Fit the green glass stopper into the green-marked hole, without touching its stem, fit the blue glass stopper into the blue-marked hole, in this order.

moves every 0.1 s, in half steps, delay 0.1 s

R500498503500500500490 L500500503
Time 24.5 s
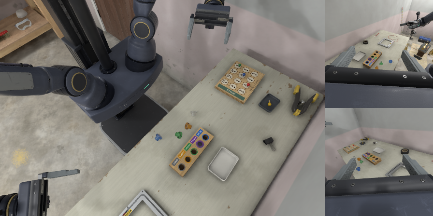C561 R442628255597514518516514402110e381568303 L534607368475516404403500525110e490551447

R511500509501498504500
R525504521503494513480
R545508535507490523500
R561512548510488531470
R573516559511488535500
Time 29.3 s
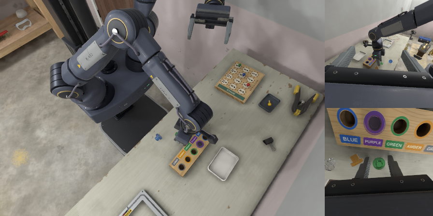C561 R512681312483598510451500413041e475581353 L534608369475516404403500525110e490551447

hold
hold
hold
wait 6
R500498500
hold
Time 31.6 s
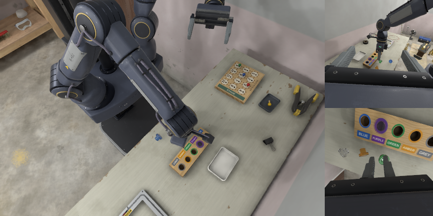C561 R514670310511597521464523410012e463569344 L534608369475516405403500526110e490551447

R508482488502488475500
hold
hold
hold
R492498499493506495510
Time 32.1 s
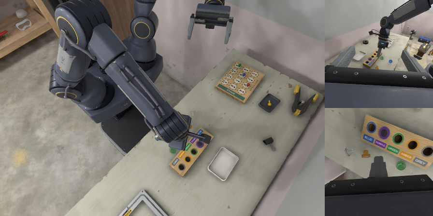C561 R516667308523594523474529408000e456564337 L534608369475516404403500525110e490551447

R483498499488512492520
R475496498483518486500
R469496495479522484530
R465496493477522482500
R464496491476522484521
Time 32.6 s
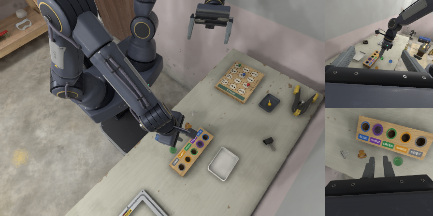C561 R511667307534594509466521408019e449559342 L534608369475516405403500526110e490551447

R464496491475524482500
R467496491476524484500
R471498490477524482500
R473500489477524482500
R476504487476524484500
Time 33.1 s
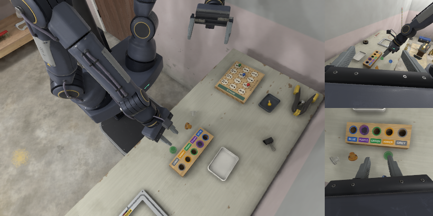C561 R503666305548585478447508415040e437553343 L534608369475516405403500526110e490551447

R481506487476524484500
R490506488477520485500
R496506493481516487500
R502506496487512490500
R500504497492508494500
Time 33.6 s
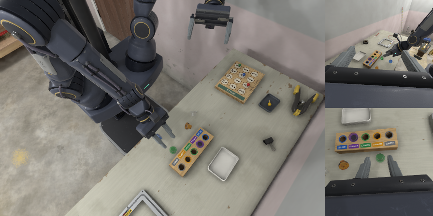C561 R500668302552572454434500425040e435555331 L534608368475516405403500525110e490551447

hold
hold
hold
R505518493
R511538485500502500500
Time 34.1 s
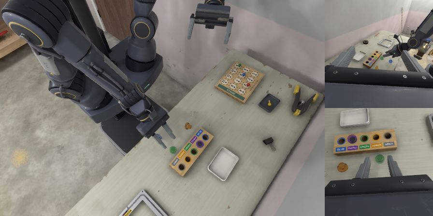C561 R500669302552570451432500427040e438556331 L534608369475516405403500525110e490551447

R516552481
R516552481
R511538485e532532463
R508522491e514522467
R502508496e503510482
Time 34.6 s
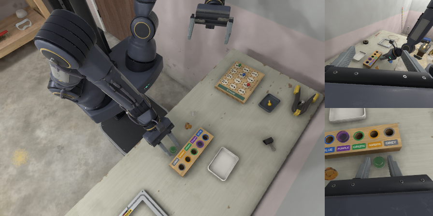C561 R504681297551570451431500428040e450564324 L534608368475516404403500525110e490551447

Re500502494
hold
R498500501500500500460
hold
hold
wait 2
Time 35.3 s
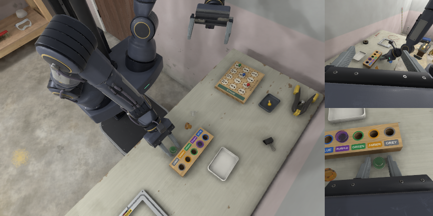C561 R505681297552570451431500427031e450566322 L534608369475516404403500525110e490551447

hold
hold
hold
R496486498507494499500
R495472497516490500500
R491466495525488505500
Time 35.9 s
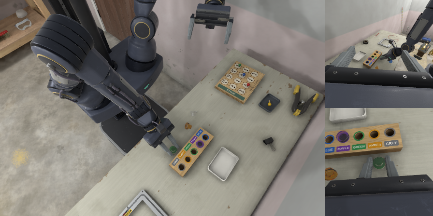C561 R504680297553572454433502426029e449565321 L534608369475516405403500525110e490551447

R488472495530490514500
R485478494534492519500
R483478496535492520500
R481480495534494519500e519488563
R476484494532496520500
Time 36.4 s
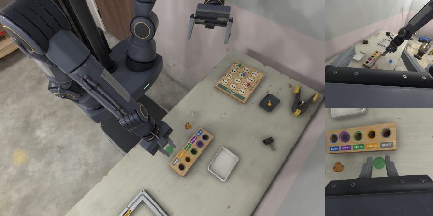C561 R501674296546586478438514423029e438557328 L534607368475516405403500525110e490551447

R470490489533498524500
R468492490533498524500
R467494491532498525500
R464498491530498527500
R465500490529500528500
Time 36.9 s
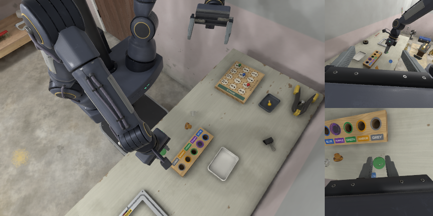C561 R494671293525596509435524428029e444558332 L534607368475516405403500525110e490551447

R465502490527500529500
R465504490527500529500
R465508490526498531500
R467510491524498532500
R468512493524498532500
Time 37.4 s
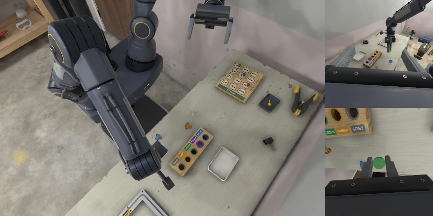C561 R486672290502595530430523433029e454567325 L534607369475516404403500525110e490551447

R471512493523498533500
R471514493521496534500
R474516493520494533500
R476516494518494534500
R481518495518492534500
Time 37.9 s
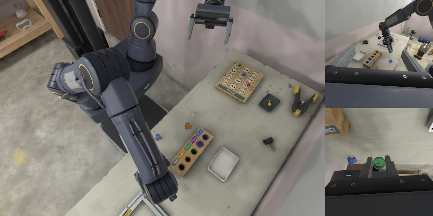C561 R478676288470582549426513434029e465581317 L534608369475516404403500525110e490551447

R483518499518490534500
R486518499513490528500
R492516499507490520500
R494512500499492511500
R496508501497494505500
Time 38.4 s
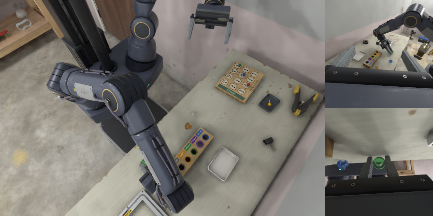C561 R475681287447566554430502429029e473597312 L534607368475516405403500525110e490551447

hold
hold
R498500501500500500517
hold
hold
hold
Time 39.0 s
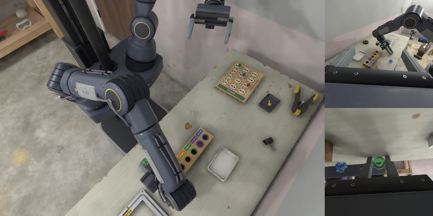C561 R475681287445566552431500427032e474599313 L534608369475516405403500525110e490551447

hold
hold
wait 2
R502482499500504494500
R503464497498508486500
R500460497491508476500
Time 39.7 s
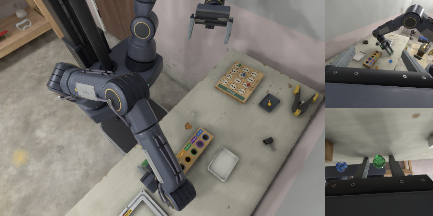C561 R475680287447566553431501428046e474598313 L534608368475516405403500525110e490551447

R497468500482506473500
R497470503478506471500
R497472503477506470500
R494476505477504467500
R492478506476502468500
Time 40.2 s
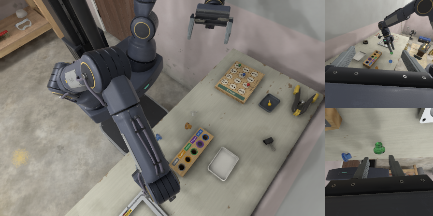C561 R475672287468584544427508432046e464579319 L534608369475516405403500526110e490551447

R491480508477502470500
R491480508476500471500
R491484508476500471500
R489486509474500472500
R489488509474502472500
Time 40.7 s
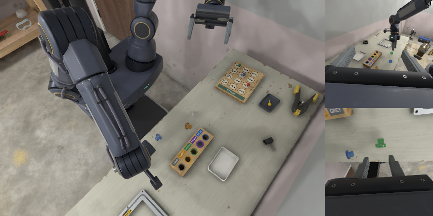C561 R473667289494597525430513430046e449562329 L534608369475516405403500526110e490551447

R489488509473500471500
R489490509471500472500
R489494509472500473500
R489496509471502475500
R491498508471502475500e437482519
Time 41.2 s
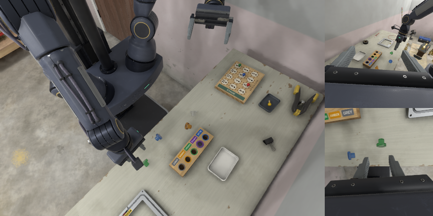C561 R471665291518598501433513427046e429552336 L534607369475516405403500526110e490551447

R492500506469502476500e446488514
R494502505469502476500e446492501
R495504504469502476500
R494506502469504476500
R496508498468506477500
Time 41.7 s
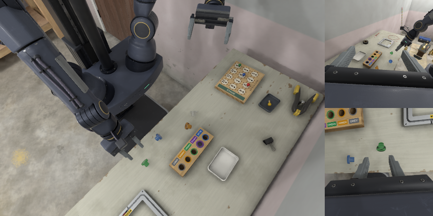C561 R470665293539589475434508425046e414549337 L534608369475516405403500526110e490551447

R499508496466506479500
R502508496470506480500
R506508498477504482500
R504504499484502487500
R502502499491502492500e526512475
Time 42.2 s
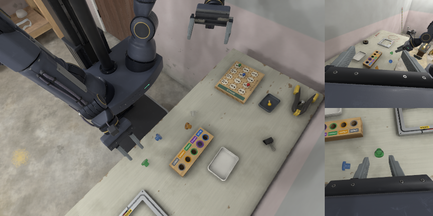C561 R469668292551573453431501427046e414552324 L534607368475516405403500525110e490551447

R500500500
R500500500499500498500
hold
hold
R505516493e526514478
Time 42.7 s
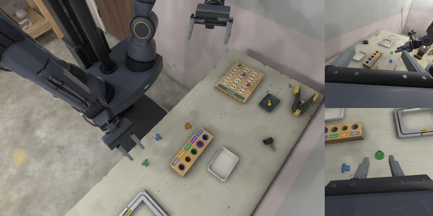C561 R470668292554567449431501428046e418554320 L534608368475516405403500525110e490551447

R513534484497500500500e548530454
R519548479e555546435
R520548480e544550431
R516536484e529540447
R509522492e514524467
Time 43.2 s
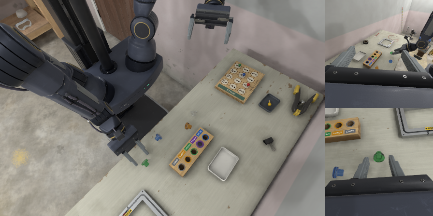C561 R474677288554566448431500428046e428562309 L534607368475516404403500525110e490551447

hold
R498502501
hold
R497500500500500500460
R498498501500500500460
R498498501500500500460
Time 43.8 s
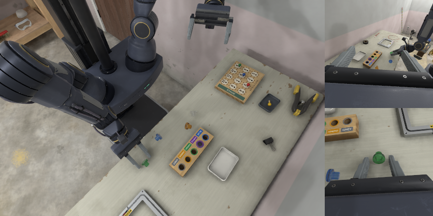C561 R475680287554566448431500428046e430565305 L534607368475516405403500525110e490551447

hold
hold
R499500498500500500466
hold
hold
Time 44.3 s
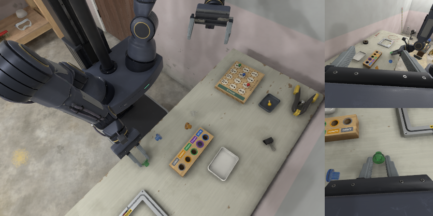C561 R475680287554566448431500428029e430565305 L534607368475516405403500525110e490551447

R498500501
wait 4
R501484502506492498500e459486501
R505470503510484499500e421474509
R511464501512476505500
R517468504514470514500
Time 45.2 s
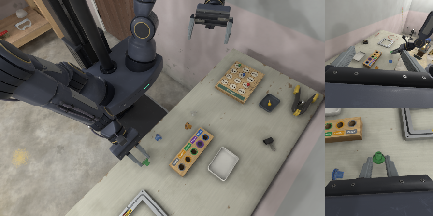C561 R476677287557569455436503423029e422563305 L534607368475516405403500526110e490551447

R522470505515468521500
R526470507515470524500
R533474509516472523500
R539476509516472523500
R542480509513472525500
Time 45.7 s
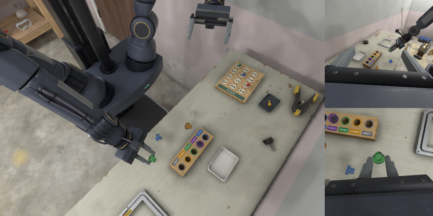C561 R483669288552583480458505409029e412556315 L534607368475516405403500525110e490551447

R546480511512472527500
R549484511512474527500
R553486510512474529500
R554490512509476529500
R556490513507476530500
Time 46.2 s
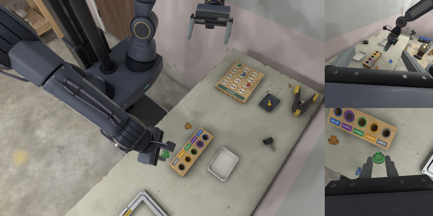C561 R495666290534594499478507403029e425556318 L534608368475516404403500525110e490551447

R554494512506476532500
R556498510503474531500
R553502510502476530500
R549502511500476531500
R545504510497474531500
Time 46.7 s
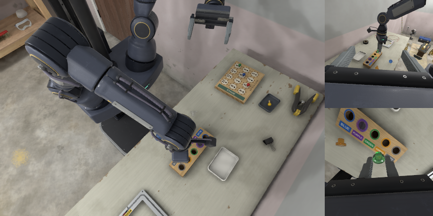C561 R511665293503600508499508400029e447565319 L534608369475516404403500525110e490551447

R540508508496474529500
R534512506495474528500
R528514505492474528500
R519514505490476522500
R513514503489480515500
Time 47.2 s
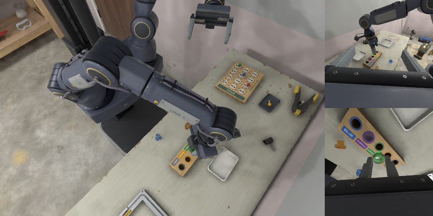C561 R520667295477597501519506402029e467580322 L534608369475516404403500525110e490551447

R506512500491488508500
R500508500493494501500
R497504500
R497500500
hold
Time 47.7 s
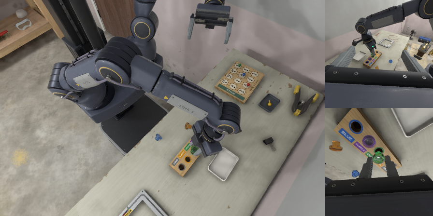C561 R522670295471595492529501404029e472584326 L534608369475516404403500525110e490551447

hold
R497506500497500500500
R497512497
R497514500
R497514500
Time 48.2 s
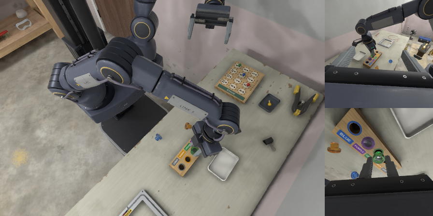C561 R523671295471595491529499404029e472584326 L534608369475516404403500525110e490551447

R497514500
R497516500
R497514500
R497510500
hold
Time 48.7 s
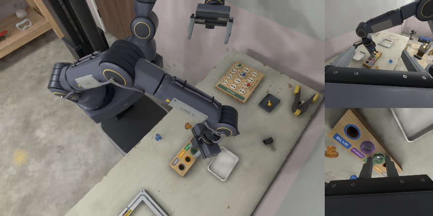C561 R522676295471595491529499404029e473586326 L534608369475516405403500525110e490551447

hold
R497500500500500500510
hold
hold
hold
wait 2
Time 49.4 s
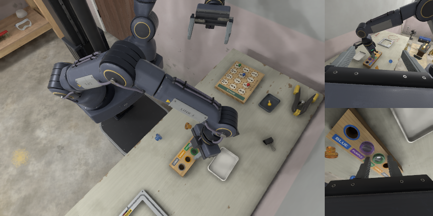C561 R522676295471595491529500404039e474586326 L534608369475516404403500525110e490551447

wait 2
R493472498 L483510480505506496487
R483444496499500498524 L467526457510512494474
R464428488491496489500 L452542436514518491500
R446430480482492479540 L446554430515520490462
R427430472477490472540 L443566425515520490500
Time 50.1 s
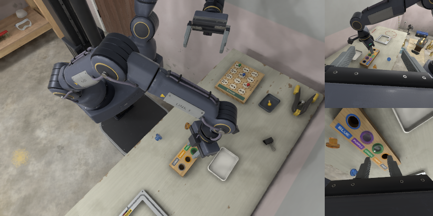C561 R519668294474596488530496405042e468579327 L529613361468522408406502533110e493552447

R416438471477490472540 L445570429515518490460
R406444469477490472539 L445574429515520490473
R403450469478492474500 L448576432515520490474
R402456467478492477500 L450578435514518491500
R399460467477492475500 L450580435514516491500
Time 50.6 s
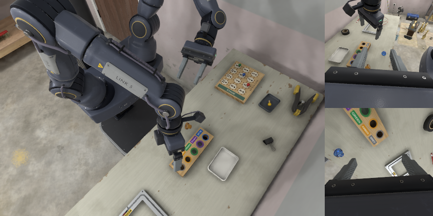C561 R498652286500594467533469411110e438555333 L515631342455537419414504550046e511556439

R399466470477492475500 L451582439515518490500
R400468472479490476500 L451582442515518490500
R411476475481492477500 L452584443515518490500
R425482479482494479500 L452586446515520490500
R453488487486496486500 L460578455515520490500
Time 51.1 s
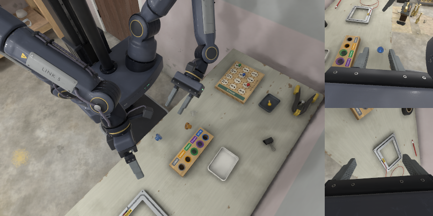C561 R473643278524584451530445422110e400549334 L502653326446551433424503564046e529566418

R471492493491496492500 L468566465514516491500
L475546477510512494500
L485526489506508495500
L495512497
R498498501
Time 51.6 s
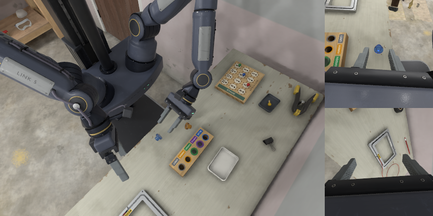C561 R466642276532578446528438427110e386552331 L495668317441561447433500575046e531573399

hold
hold
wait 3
R501498504 L500496503
hold
hold
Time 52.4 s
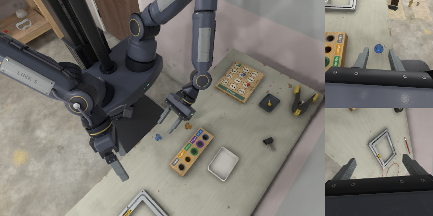C561 R466642276531578446528438427110e387552331 L495668317441561447433500575046e531573399

hold
R498500501 L491516495
L480536488
L476548484
L477548482502500499500
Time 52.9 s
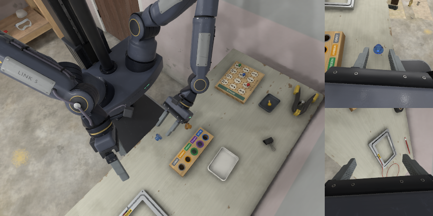C561 R466642276531578446528438427110e387552331 L492673315441561447434500575046e533576397

L481536487
L488520492500500500500
L495510497
hold
hold
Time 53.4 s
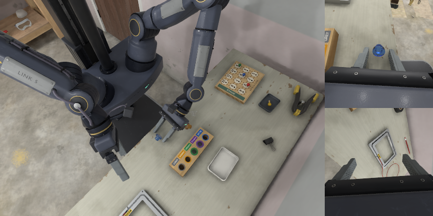C561 R466642276531578446528438427110e387552331 L489680312441561448434500575046e536583390

L500498503500500500460
L500498503500500500460
L498498501500500500460
L498498501
hold
L500498503500500500466
hold
